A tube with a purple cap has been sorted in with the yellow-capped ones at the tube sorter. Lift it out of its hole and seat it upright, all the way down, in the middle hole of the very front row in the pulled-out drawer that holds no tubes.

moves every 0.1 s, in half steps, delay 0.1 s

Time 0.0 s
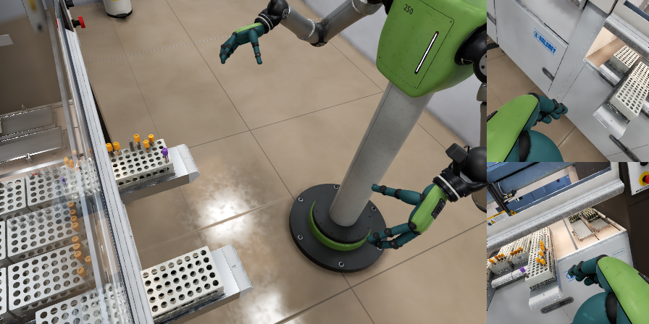C550 R509659488493553415400500508096t515488623i521606624m504606625r487607622l472604602e590683574 L582657346428560535520470593096t515512623i521394624m504394625r487393622l472396602e679682375

hold
Lm500502500
Li498500500m500519499r500511501l500502501
Li496500500m500544485r500542494l502524507
Li495500500m501554462r502563467l506554496
Lm502540457r503549448l507560468
Li498500500m502516470r502522458l505537455
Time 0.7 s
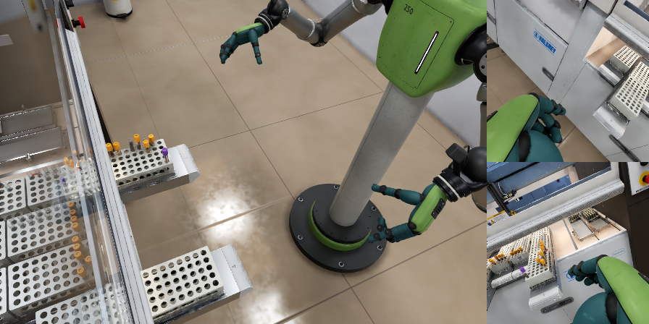C550 R509659488493553415400500508096t515488623i521606624m504606625r487607622l472604602e590683574 L582657346428560535520470593076t515512623i517395624m505448598r489451601l476439605e679682375

Lm501504488r501503481l501510466
Lm500501494l500500486
Lm500500496r500500498l500498495
Rm500498500 Lm500500497r500499496l501499497
Ri498500500m500481499r500489501l500498501
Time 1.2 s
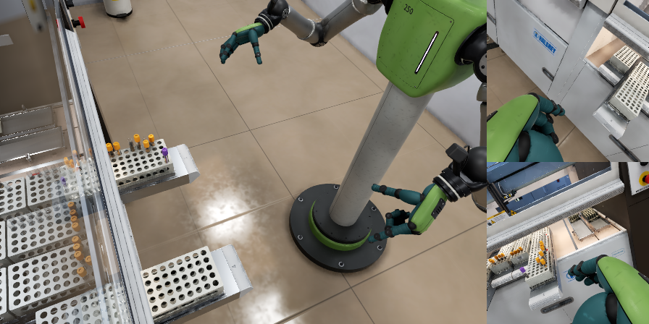C550 R509659488493553415400500508096t515488623i521606624m504606625r487607622l472604602e590683574 L582657346428560535520470593072t515512623i515394624m506456575r490460570l479461561e679682375

Ri496500500m500456485r500458494l502476507 Lr500500498l500500499
Ri495500500m502446462r502437467l506446496 Lr500500499
Rm502460457r503451448l507440468
Ri498500500m502484470l505463455
Rl501490466
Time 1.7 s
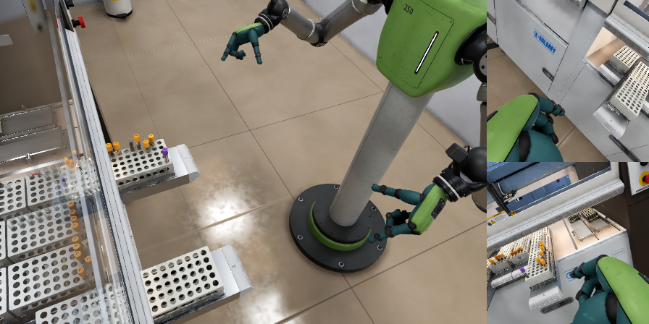C550 R509659488493553415400500508072t515488623i516604624m506545585r490540580l478541585e590683574 L582657346428560535520470593072t515512623i515394624m506456575r490460566l479461560e679682375

Rm500499494l500500486
Ri500499500m500500496r500500495l500501494
R498502496t500506501i500494501m500500497
R493504489500502500500t500511501i500489501
R484506476500506500500t500512501i500486501
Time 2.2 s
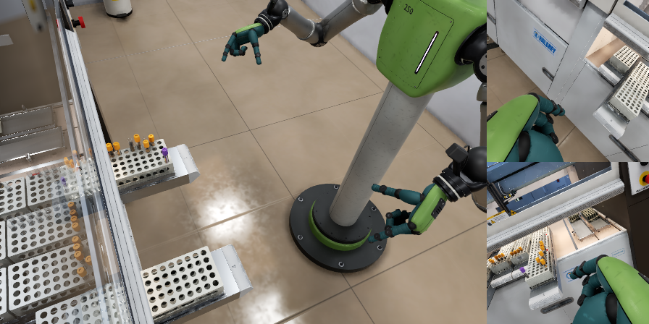C550 R509660487493553415400500508066t515492624i515601625m506544575r490540567l479539560e590683574 L582657346428560535520470593072t515512623i515394624m506456575r490460566l479461560e679682375

R476512462500508500500t500513500i500486500
R466518448501512498500t500512500i500487500
R458522434501516498500t500513500i500487500
R451524423501520498500t500513500i500489500
R448526421503522499500t500511500i500495500
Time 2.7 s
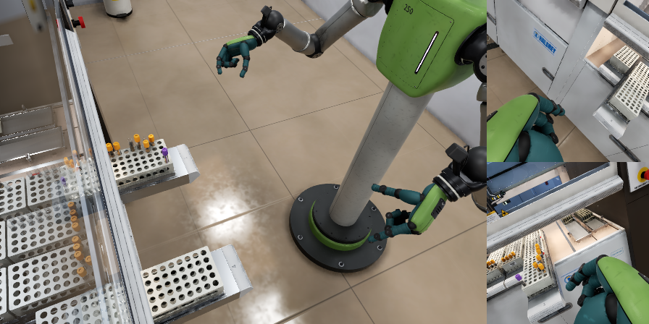C550 R499664474484553417402501519034t515512624i515578625m506544575r490540566l479539560e584687560 L582657346428560535520470593072t515512623i515394624m506456575r490460566l479461560e678682375

R447528418503524499500t500499500
R446530415500526500500t500507499i500490499m500500498r500501499l500500499
R448530414500526500500t500501500i500498500m500499500r500501500l501500500e478494402
R446530415503526499500t500506499i500495499e459476430
R446530420503526499500t500500501i500503500m500500501e446464446
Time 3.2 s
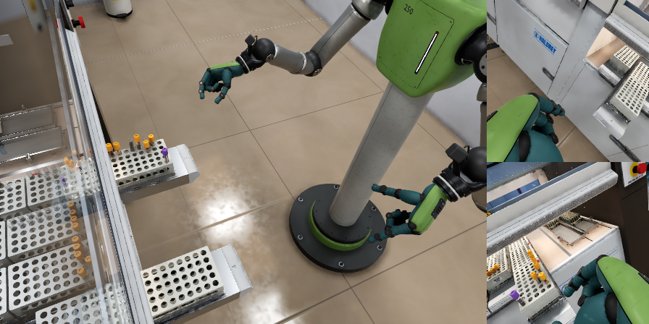C550 R484672451467554423408501540022t515520624i516571625m506543574r490541566l479539560e577689532 L582657346428560535520470593072t515512623i515394624m506456575r490460566l479461560e678682375

R445532417503526499500e442454445
R447532418503526499500e441446440
R446534424500524500500e455448428
R449534431500520500500t500500499e474454416
R456532438501516498500e486456416
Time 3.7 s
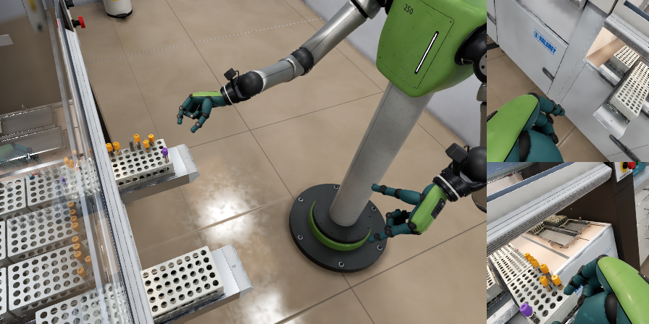C550 R468681430450555433420500559023t515520625i516573625m506543574r490541566l479539560e563677515 L582657346428560535520470593072t515512623i515394624m506456575r490460566l479461560e679682375

R467528451501512498500
R474526463500508500500
R479522473
R486514484e490478482
R493508493e489486495
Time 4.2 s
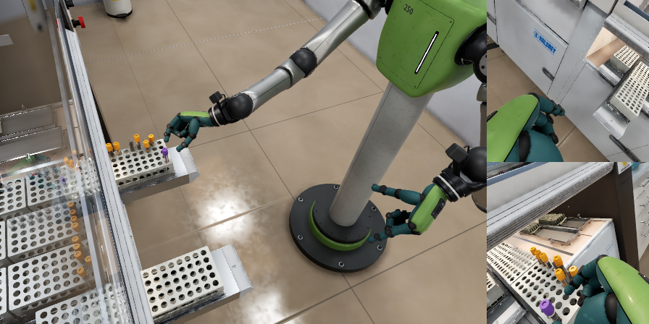C550 R460687419445556437424500565023t515520624i516573625m506543574r490541566l479539560e560667498 L582657346428560535520470593072t515512623i515394624m506456575r490460566l479461560e678682375

hold
hold
R500502500i500501500
R496506495501498498500t500504500i500497500
R491512488i499497500e490480489
R487516483e486470484
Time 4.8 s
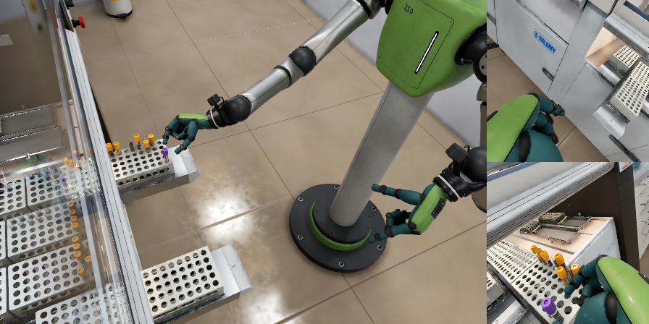C550 R459688418446556437424500565022t515521624i516573625m506543574r490541566l479539560e559665496 L582657346428560535520470593072t515512623i515394624m506456575r490460566l479461560e679682375

R487516480t500503500i500497500e486466477
R489514484t500503500i500497500e491468476
R490510489i500497500e495474481
R494508494t500503500i500497500e497482486
R498504496i500497500e497488493
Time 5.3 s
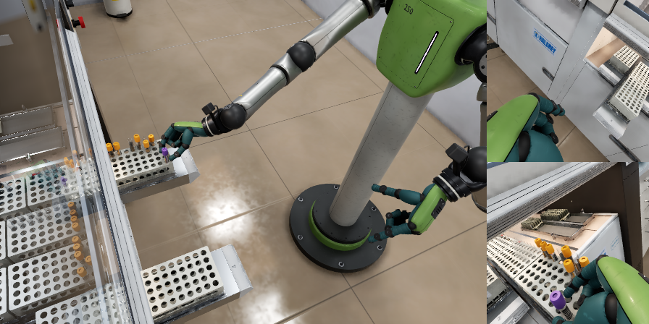C550 R456692414446556437424500565014t515526624i515568625m506543574r490541566l479539560e556656491 L582657346428560535520470593072t515512623i515394624m506456575r490460566l479461560e679682375

Rt500503500m500500499r500500499l500500499
Rt499500500i500499500m500501500r500499500l499500500
Rt500501500i500498500m500501500
Rt500503499i500497499m500500498r500500498l500500498
Rt500503500i500497500m500500501r500501500l501500500
Rt500503501i500497501m500500501r500500501
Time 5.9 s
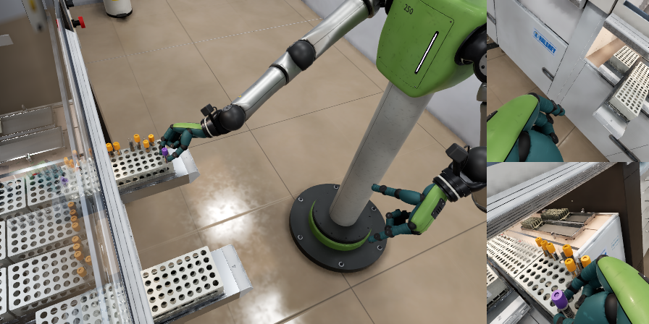C550 R455693413447556437424500565008t515530624i516564625m506544573r490540565l478539559e555655490 L582657346428560535520470593072t515512623i515394624m506456575r490460566l479461560e679682375

Ri500498501
Rt500504500i500495500
Rt500505500i501494500
Rt500505500i501494500
Rt500501499i500498499
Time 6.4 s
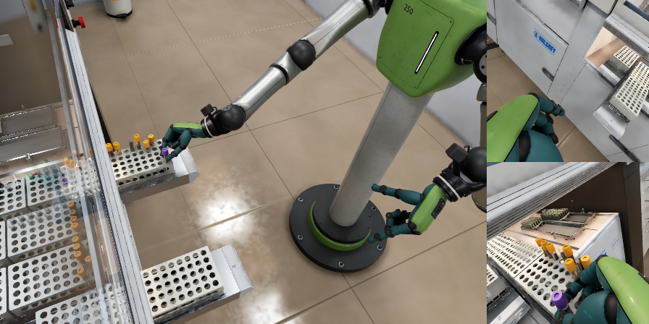C550 R455693413447556437424500565002t515535625i516559626m506544574r490540566l479539560e555655490 L582657346428560535520470593072t515512623i515394624m506456575r490460566l479461560e679682375

Rt500504498i500495498m500500498r500501498l500500499
Rm500500497r500500497l500500498
Rt500506499i501495499m500500497l500500497
Rm500500497r500500497
hold
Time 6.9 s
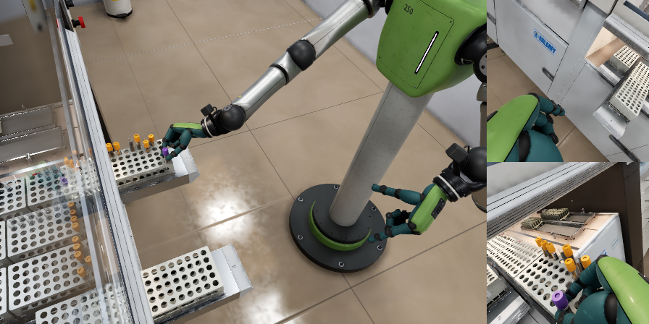C550 R455693413447556437424500565001t515535624i516558626m506544571r491540564l479539557e555655490 L582657346428560535520470593072t515512623i515394624m506456575r490460566l479461560e679682375

Rm500500498l500501498
R500498500m500500498r499501498 Lt500497501i500502501
R500492500 L493502500500502500500t500492502i500508502
R500484500 L480502502499504502500t500489501i500512501
R498470499e485490512 L465504504498506503500t500488500i500511500
R498458499e482488517 L452508506498510503500t500490500i500507499
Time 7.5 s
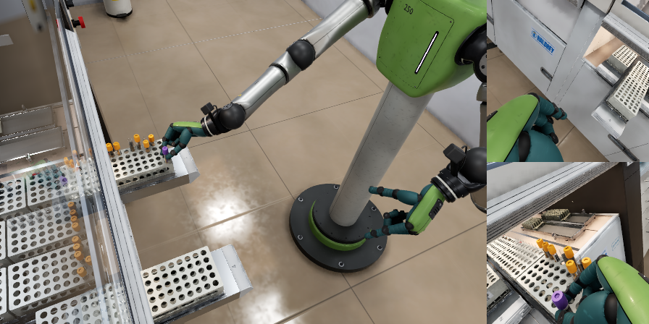C550 R455691413447556437424500565001t515535625i516558626m506544568r490541561l478540555e555655491 L580657346428559536521470593060t515505625i515404627m506456575r490460566l479461560e677682375

R499452502 L435510509497516505500t500489500i500508500
R501448498500498500500 L423512511497518505500t500488500i500512500
R500446500500492500500 L420512516496520507500t500489500i500511500
R504448498500486500500 L419512521496522507500t500490500i500510500
R514458492497476501500 L418512522495524509500t500497500i500504500m500500499r500500499l500500499
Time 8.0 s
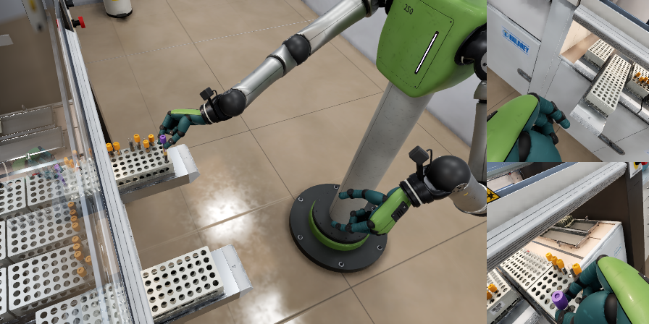C550 R455678413448556436422500563001t515535625i516558626m506544568r490541561l478540555e551653495 L562660349431557545536474589033t515487625i515420626m506456575r490460566l479461560e666681373

R523474489497468501500 L420512523495524509500t501486497i501515497m500500497r500500497l500500498
R530484490497464501500e486514553 L419512525495524509500t500499500i500502500m500500499r500500499l501500500
R531490488497464501500e486508550 L419512528495524509500t500495499i500506499
R529494487497464501500t502505498 L421512529495524509500t499504501i499495501m500500502r500500502l500500501
R529496487497462501500 L422512532495524509500r500500501
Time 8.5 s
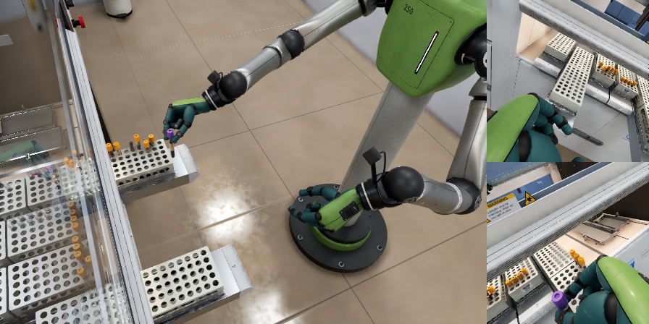C550 R463671410468555423408501539001t515535625i516558626m506544568r490541561l478540555e548656507 L540663356439555558558481579019t516478624i516430625m506457573r490460565l479461559e651679374

R529498487496462500500 L422512534495526509500
R526498488496464500500 L424512535495526509500t500501500
R527498486497462501500 L423514537495524509500
R527498486497462501500 L426514539495522509500
R527498486497464501500 L426514544495522509500
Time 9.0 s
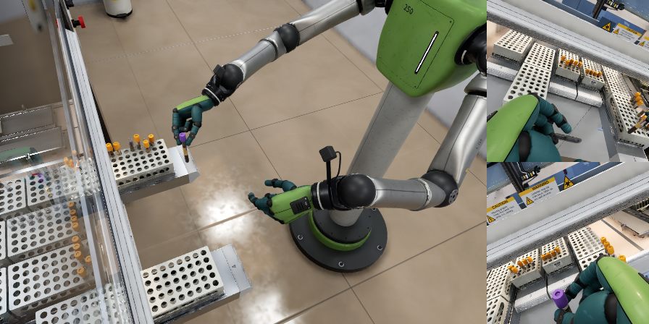C550 R472670406496553415400501505001t516535624i516558626m506544568r490541561l478540555e545654516 L519667366450553569577490563023t515480624i515427625m506457574r490460566l478461560e634675376

R527500486497464501500 L428514545493522507500
R530500486497464501500 L431512547494520506500
R531498484497464501500 L435514549497518505500
R531498484497466501500 L441514550497516505500
R528500485497472501500 L451514549497512505500
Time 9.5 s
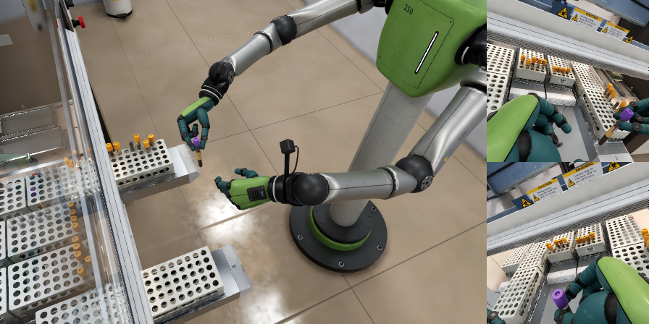C550 R481670402524551417404500472001t516535624i516558626m506544568r490541561l478540555e542649517 L500670379462553576589497546023t515480624i515427625m506457574r490460566l478461560e617667382

R523500489498480499500 L462510542
R514500492498488499500t500505499 L472508534
R507500497 L484508526
L491506518
L496502507
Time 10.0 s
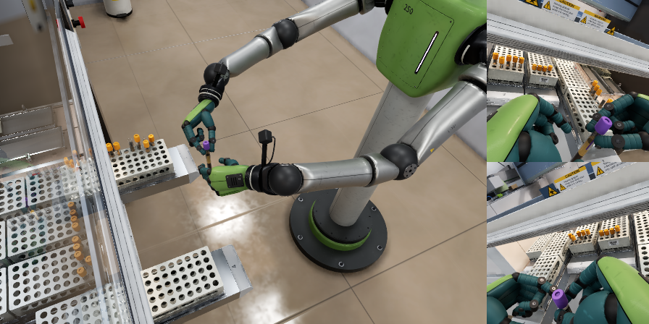C550 R486670399537549422410500457001t516535624i516558626m506544568r490541561l478540555e543650513 L491673389465553577591500542023t515480624i515427625m506457574r490460566l478461560e609664389

hold
hold
hold
L499500506501500498500t500495500i500505500
L494500513500500496500
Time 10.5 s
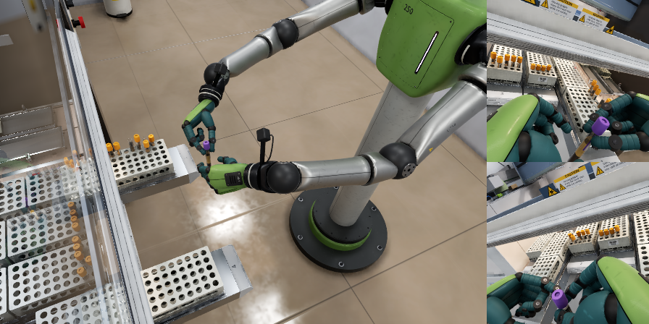C550 R486670399537549422410500457001t516535624i516558626m506544568r490541561l478540555e543650514 L490674390465553577591500542023t515480624i515427625m506457574r490460566l478461560e608664389

L491500518500500496500t500495500i500505500
L492500521502500497500t500496500i500505500
L494500517502500497500t500496500
L494500513t500498499i500503499m500500499
L496500507501500498500t500496499i500505499m500500497r500500498l501500498
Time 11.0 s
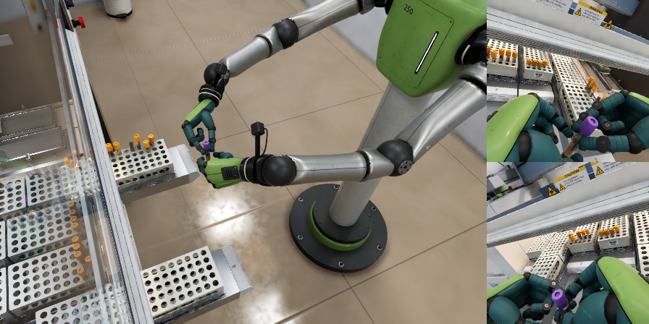C550 R486670399537550422410500457001t516535624i516558626m506544568r490541561l478540555e543650514 L488674395467553578591496542012t515472624i515435625m506457574r490460566l478461560e607663391

L498500503t500501500i500501500m500499500r499500500l501500500
Lt500498500i500503500m500500499r500500499l500500499
L499500502t500498500m500500498r500499498l500500498
Lt500500501i500498500m500500501r500500501l500500501
hold
Lt500499501i500501501
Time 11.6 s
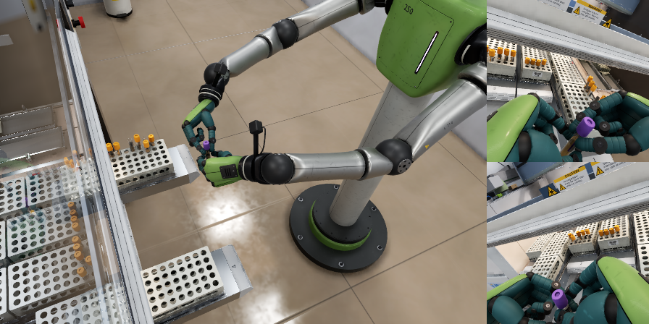C550 R486670399537549422410500457001t516535624i516558626m506544568r490541561l478540555e543650514 L488674396467553578591495542007t515470624i516438625m506456572r490460564l479461558e606663391

Lt500495500
Lt500494500i500505500
L499500502t500494500i501507500
Lt500495500
Lt500498499i500502499
